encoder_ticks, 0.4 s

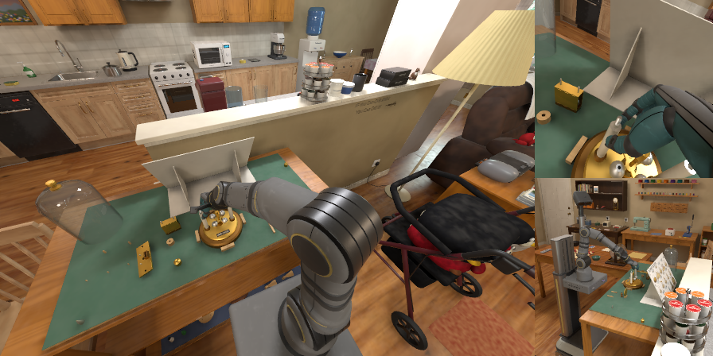R joints -5 1 15 126 35 13 -6, 450 201 141, -2 41 -91, 100 6 0, 9, tips 13 24 105, 13 55 105, 6 36 60. Torso joints 532. Base. Camera 17 129 659, 68 -27 -68, -37 -93 0
1994,2055,2224,3477,2448,2201,1976,9,13,24,105,13,55,105,6,36,60,532,0,0,2048

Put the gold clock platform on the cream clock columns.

2002,1996,2225,3422,2324,2307,2117,9,13,24,105,12,55,105,6,36,62,532,0,0,2048
